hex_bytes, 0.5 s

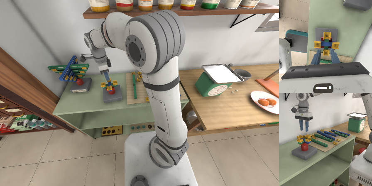R -213 412 464, -1 100 1, -38 -1 93, 32. Base. Camera 610, 0 78 62, 100 0 0

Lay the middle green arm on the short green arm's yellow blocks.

2726757D080C7F0393B55800800800
